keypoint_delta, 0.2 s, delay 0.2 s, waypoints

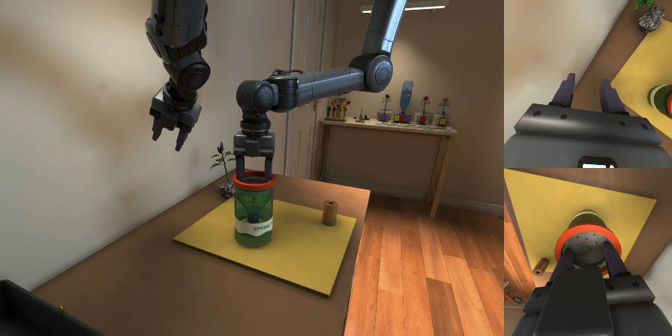R 9 266 660, 0 100 0, -99 0 14, 57. L -200 162 671, -37 79 50, 90 43 -2, 48. Base. Camera 443, 0 33 94, 100 -2 0

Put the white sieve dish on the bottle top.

R499505499492499501510500499 L500500500502501499502502500 B500500500
